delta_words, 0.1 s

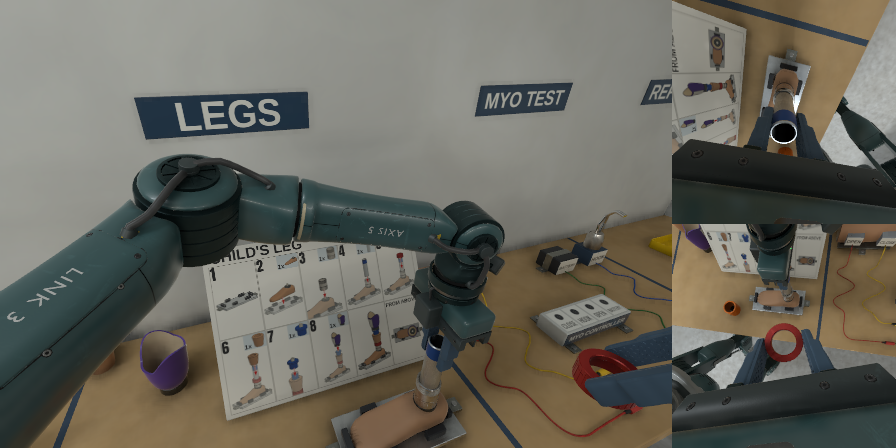R 248 245 183, -34 85 41, 78 1 63, 47. L 152 392 326, -2 100 2, 33 2 -94, 29. Base. Camera 570, 0 47 88, 100 0 0

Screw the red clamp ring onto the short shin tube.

R right 0 close 9 L tipaway 0 open 18 B500500500
